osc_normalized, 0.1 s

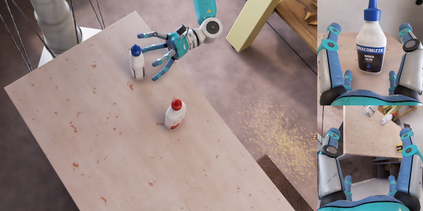R 431 -103 316, -9 82 -56, 98 16 8, 126, tips 0 -73 123, 72 0 123, 0 72 123, -72 0 123. L 281 436 74, 57 -82 1, -57 -39 73, 126, tips 0 71 123, 71 0 123, 0 -72 123, -74 0 122. Camera 860 553 1209, -35 -5 -93, -16 99 1

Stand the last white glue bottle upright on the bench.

[0.000, 0.000, 0.000, 0.000, 0.000, 0.000, -1.00, 0.000, 0.000, 0.000, 0.000, 0.000, 0.000, 0.000, 0.000, 0.000, 0.000, 0.000, 0.000, -0.060, 0.086, 0.074, 0.000, 0.000, 0.000, -1.00, 0.000, 0.007, 0.001, 0.000, 0.000, 0.000, 0.000, 0.000, 0.000, 0.000, 0.000, 0.000]
